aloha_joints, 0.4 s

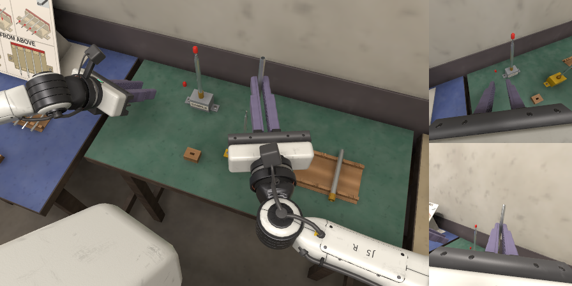R joints 114 46 -97 131 22 -64 92, 557 -67 321, 94 33 -5, 33 -94 -1, 9. L joints 129 56 -118 111 -97 51 -138, 585 215 173, 67 -22 -71, -31 -95 0, 32. Torso joints 204. Camera 174 -123 797, 45 18 -87, 31 -95 -4
[2.251, 0.973, -2.060, 1.937, -1.695, 0.889, -2.403, 0.25, 1.995, 0.797, -1.684, 2.279, 0.386, -1.116, 1.599, 0.07, 0.204]

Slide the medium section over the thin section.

[2.252, 0.973, -2.059, 1.936, -1.693, 0.890, -2.405, 0.25, 1.936, 0.738, -1.682, 2.275, 0.263, -1.160, 1.643, 0.05, 0.204]
